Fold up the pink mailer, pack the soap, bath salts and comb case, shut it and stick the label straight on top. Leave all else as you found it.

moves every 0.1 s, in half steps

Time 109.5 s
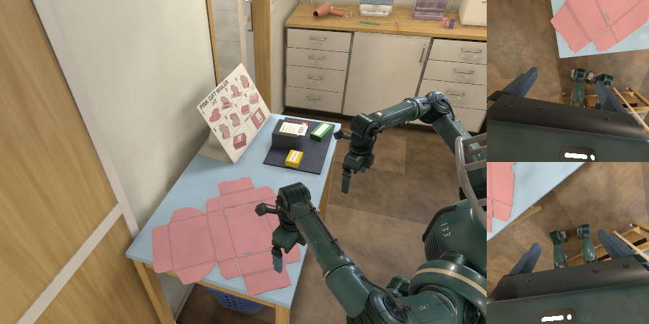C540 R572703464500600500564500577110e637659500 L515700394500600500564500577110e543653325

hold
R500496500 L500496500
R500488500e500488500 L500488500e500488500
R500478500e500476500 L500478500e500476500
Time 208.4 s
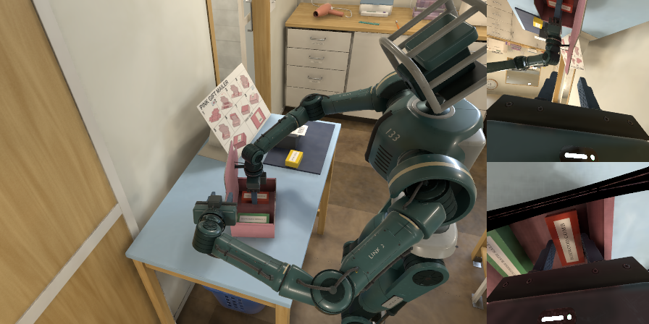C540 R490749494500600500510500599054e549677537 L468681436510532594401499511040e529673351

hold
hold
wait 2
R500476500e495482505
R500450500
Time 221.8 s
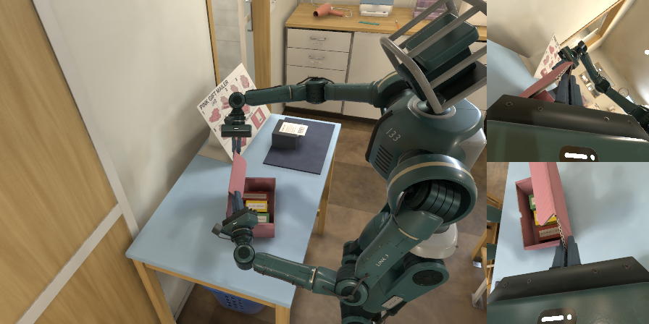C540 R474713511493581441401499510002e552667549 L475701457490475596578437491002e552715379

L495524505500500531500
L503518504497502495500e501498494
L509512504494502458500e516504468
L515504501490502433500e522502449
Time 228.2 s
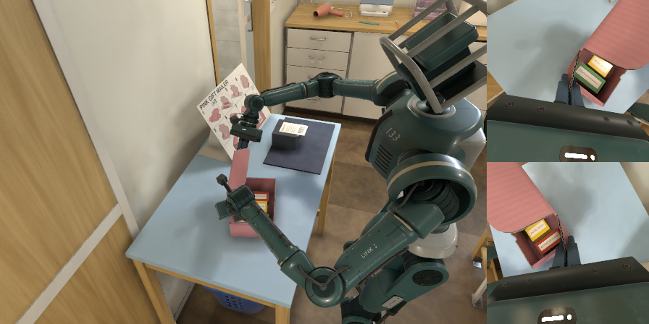C540 R477713510466580451417499556002e565669562 L471712448477581554592500540003e529685361

R509504492502558498500 L509498506500444498500
R509504492502558498500e516484517 L510498508500442500500
R509504492502556498500 L508498509498442500500
R507504493502556498500 L506498511498444500500
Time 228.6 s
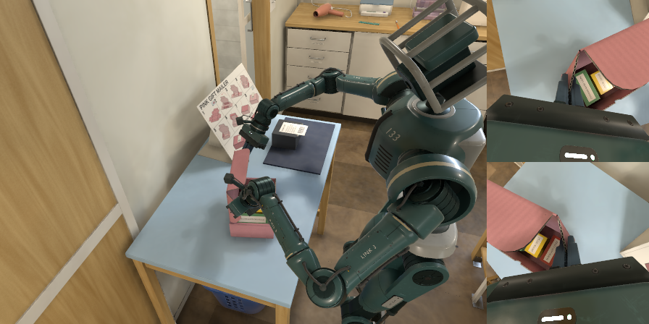C540 R479713508448580470449499586002e569666566 L473712449456581540567500574003e531689362

R506504491500556500500 L508500511500444502500e492514538
R508506490500558502500 L510500510501444504500
R508506490501558504500 L510500510501444506500
R510508490500554510500 L512502510502446512500
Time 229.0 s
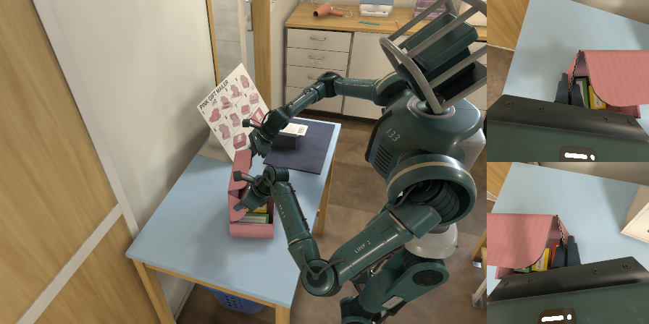C540 R480713506437577494489499599002e567669564 L476713451440578519530500595003e530693371

R514510491498552519500 L516504509504448520500
R519514492497544527500 L522508508506456527500
R524522495499540537500 L528514507508464539500
R528528496499532545500 L533522503510476547500
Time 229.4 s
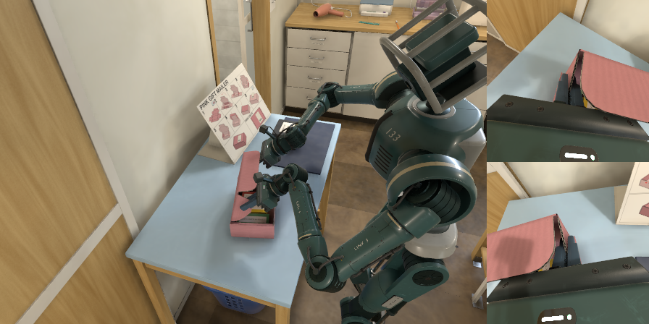C540 R485715504419557512517503599003e568678560 L481715453419559505502495600003e534700378

R528534496499518547500 L533528499506484552500e534532497
R526540499500512549500e536558487 L531532500503490553500e530528496
R525544501502508549500e533556483 L527536501503494553500e531528500
R521542502503506542500e528550478 L523536501501496545500
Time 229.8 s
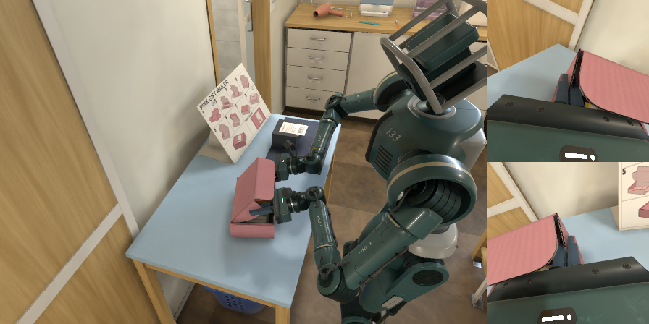C540 R491721503403518516518508598002e577691558 L487721452402520503500489599003e541707376

R516538501500506531500e518540478 L519530502501498533500
R511528502499506515500 L511520502500498518500
R504520501498504502500 L507512503
hold
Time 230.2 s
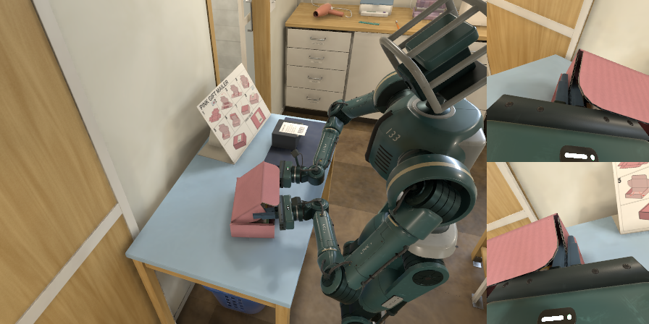C540 R493724502401504517517510598002e580696555 L488724452400506502501488599003e544709377

hold
L503506504499500496500
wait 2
L502506500491506496514
L507506496485510497500
L522504496487508497500
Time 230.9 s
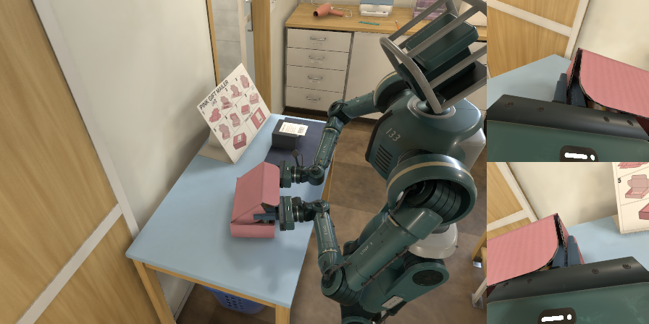C540 R493724502401504517517510598002e580697555 L489724452400507505505493600011e544708375

L534500495
L544498497
L550498496
L552498495e515510501
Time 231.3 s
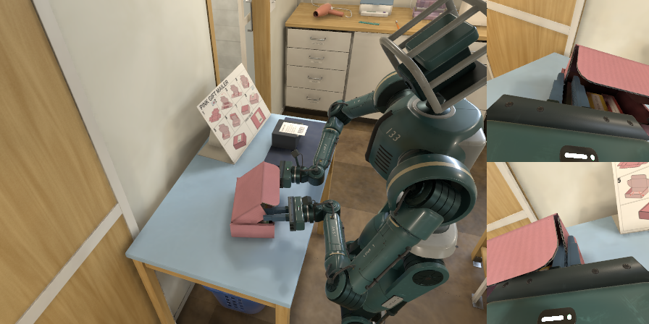C540 R493724502402504517517510598002e580697555 L498724451401508507506496600017e547710373

L549496490500498500500e512506498
L522488459496492493500e507496474
L491482428487486484508e498482451
L470476445467496476500e479468457
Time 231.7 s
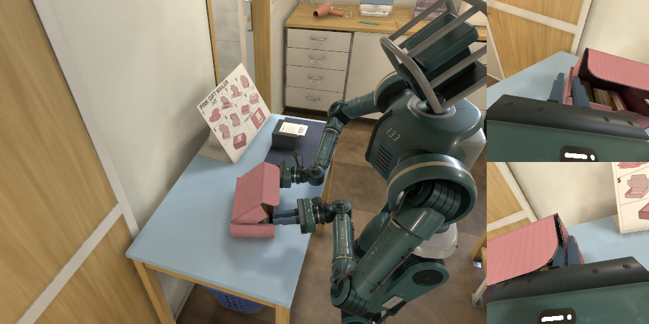C540 R493724502402504517517510598002e580697555 L504721442401514501501500600018e548709368

L463470479449510470500e461460477
L464468495442516465500e452456494
L467468499440518465500e448454505
L467468501442522465500
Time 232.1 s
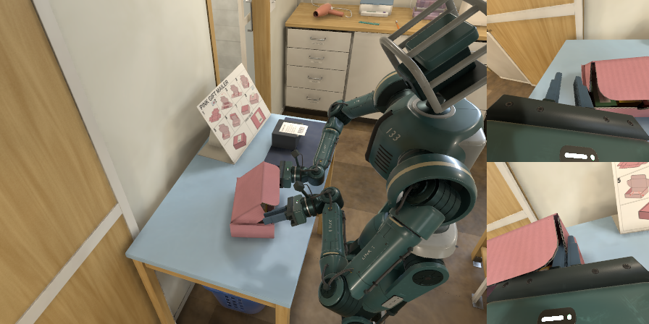C540 R493724502402504517517510598002e580697555 L497714439407537500516539591025e539700365

L472466504446526464522
L480462514456536462500
L491458528465546460500
L499460535473552459500
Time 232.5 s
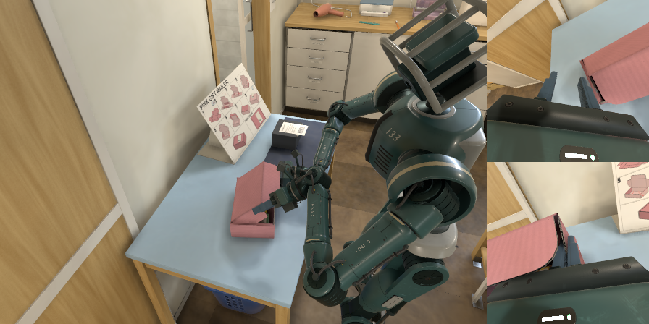C540 R493724502402504517517510598002e580697555 L493706442421561507551558564046e529689366

L504466542477554458524
L511484555485558458500
L520500569492560459500
L523508575496560460500
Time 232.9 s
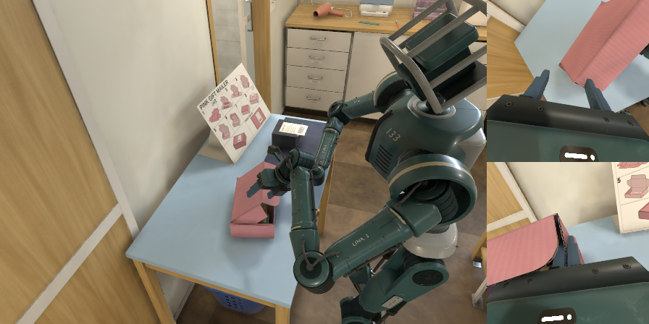C540 R493724502402504517518510598002e580697555 L495701454451583525586543527070e523681369

L526514576496558462494
L524530577498546470500e485496554
L519544574498532478487
L509544545500516490500
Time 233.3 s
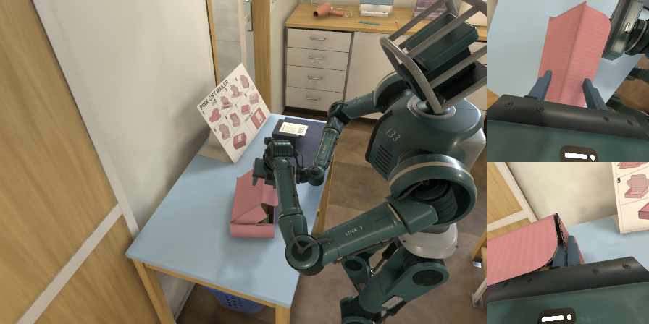C540 R493724502402504517518510598002e580697555 L500707470481592535597522494055e520680380

L503538516
L500522500500500500500
hold
hold
